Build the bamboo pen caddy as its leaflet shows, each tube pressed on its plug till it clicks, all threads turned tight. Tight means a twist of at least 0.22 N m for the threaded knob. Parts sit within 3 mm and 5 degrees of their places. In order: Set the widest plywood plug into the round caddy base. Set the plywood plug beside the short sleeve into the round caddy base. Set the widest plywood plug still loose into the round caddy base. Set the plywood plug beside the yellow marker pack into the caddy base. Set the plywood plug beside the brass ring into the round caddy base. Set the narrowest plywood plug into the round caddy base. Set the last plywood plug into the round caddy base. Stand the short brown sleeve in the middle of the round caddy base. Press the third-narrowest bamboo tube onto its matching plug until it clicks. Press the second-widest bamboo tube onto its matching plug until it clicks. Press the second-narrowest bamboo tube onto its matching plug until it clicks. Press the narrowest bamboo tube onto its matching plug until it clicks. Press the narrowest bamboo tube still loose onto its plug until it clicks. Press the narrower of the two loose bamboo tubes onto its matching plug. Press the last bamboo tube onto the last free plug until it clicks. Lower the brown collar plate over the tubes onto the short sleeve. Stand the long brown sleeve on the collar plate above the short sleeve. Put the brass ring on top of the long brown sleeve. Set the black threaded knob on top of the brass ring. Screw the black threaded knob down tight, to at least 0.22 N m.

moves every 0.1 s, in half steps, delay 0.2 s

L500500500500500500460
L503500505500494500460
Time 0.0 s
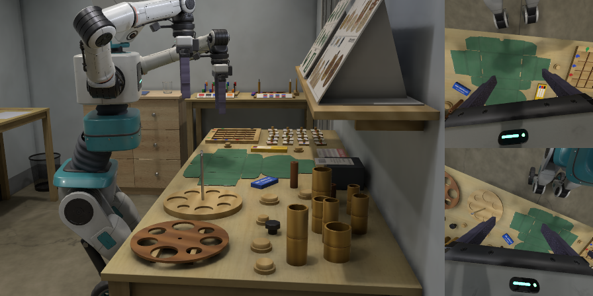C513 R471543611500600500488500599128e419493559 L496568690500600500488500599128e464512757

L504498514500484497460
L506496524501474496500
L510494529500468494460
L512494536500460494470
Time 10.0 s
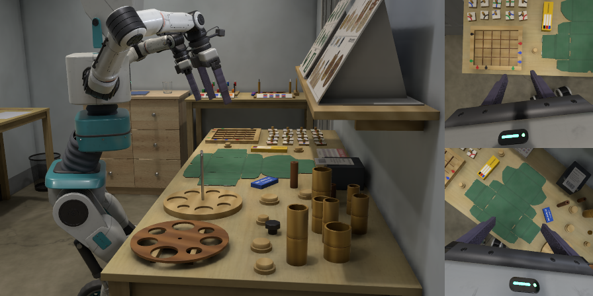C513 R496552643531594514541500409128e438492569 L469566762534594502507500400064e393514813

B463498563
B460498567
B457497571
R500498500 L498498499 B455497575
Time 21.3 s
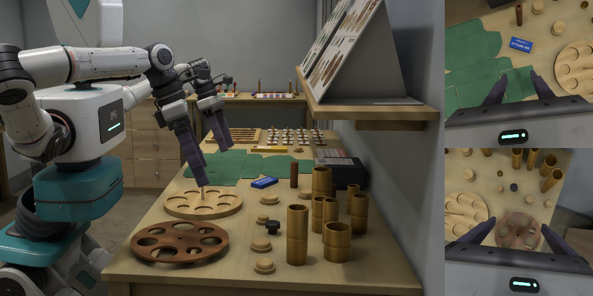C513 R489575499534594503508500400128e410515448 L503589620533594491474500403064e449537693

hold
hold
hold
hold
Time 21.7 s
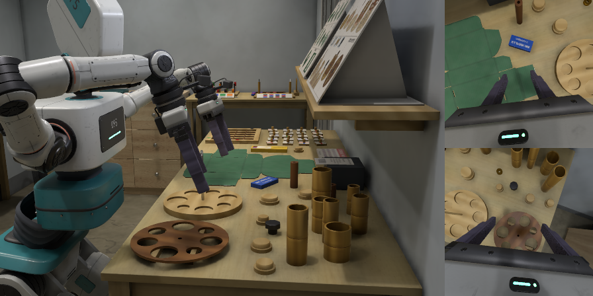C513 R489578499534594503508500400128e409519448 L503591620533594491474500403064e449540693

R511508517500496500500e520500504
R523516538499492502500e545500512
R539524559500486503500e570500522 L500502500
R550530577500482503500e581492537
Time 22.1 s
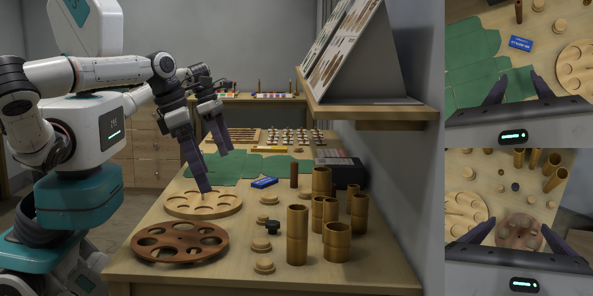C513 R491579502534594503510499401128e411519449 L503591620533594491474500403064e449540693

R556532586500480503500e583484554
R556532589500480503460
R556532589500480503460
R556532589502480501460
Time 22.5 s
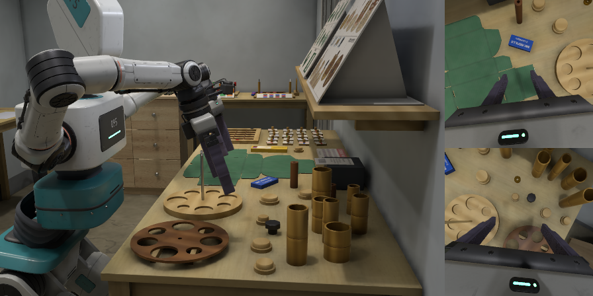C513 R501585519530595507524499403128e428517457 L503592620533594491474500403064e449540693

R556532589502480501460
R556532586499480502473
R557532587499480502500e565518578
R557532587500480500500e558524580
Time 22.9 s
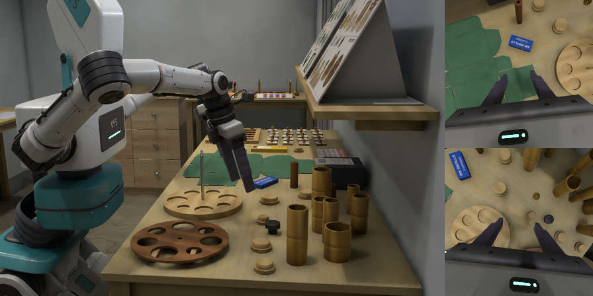C513 R514593538526596511538500407088e445518472 L503592620533594491474500403064e449540693

R555530583500480500500
R550528577499482502500
R541522560500486500500
R529514543501490498500
